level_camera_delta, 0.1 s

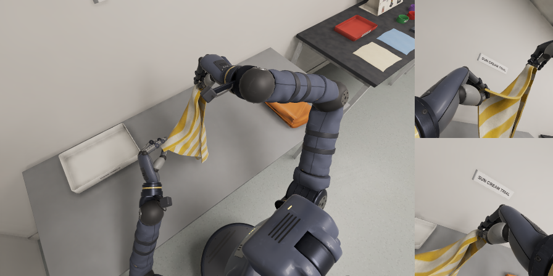R -23 435 453, -37 88 30, -39 -45 80, 0, tips 13 39 125, 22 52 126, 1 51 127, -12 47 122, -28 49 109. L -140 591 341, 45 9 89, 68 61 -41, 0, tips 16 -41 125, 21 -52 126, 2 -48 126, -12 -47 122, -28 -48 109. Base. Camera 1817, 0 86 52, 100 0 0

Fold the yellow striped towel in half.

R504504497499489503500t507540477i496475487m504486492r500501500l500501500 L500490484491495506500t505461478i498524488m504512493r500500500l500500500 B500500500
